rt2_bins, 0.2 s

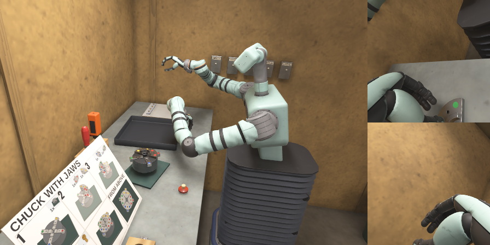R 608 -197 385, 83 6 -56, 56 -20 80, 20, tips 13 23 104, 18 56 105, 3 56 105. L 440 -71 64, 0 0 -100, 51 86 0, 20, tips 12 -23 105, 18 -55 106, 4 -56 105. Base. Camera 304 1173 678, 12 -90 -41, -99 -15 6

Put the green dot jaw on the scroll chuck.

0 128 128 128 128 128 128 189 128 128 128 128 128 128 128 128 128 129 129 127 128 128 128 193 128 128 128 128 128 128 128 128 128 128 128 128
